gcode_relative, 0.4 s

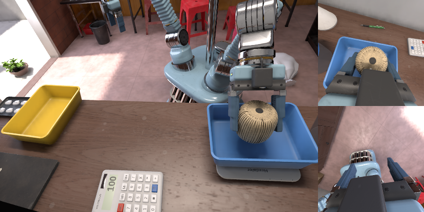R 424 -202 39, 0 0 -100, 0 -100 0, 94. L 492 608 94, 47 52 -72, 75 -66 1, 74. Camera 770 719 447, -32 -61 -73, -80 58 -13

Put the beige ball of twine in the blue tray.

T1 G91 G1 X0.0 Y0.1 Z0.0
T2 G91 G1 X-6.1 Y6.5 Z-31.1 A0.0 B0.0 C0.0 S64.6
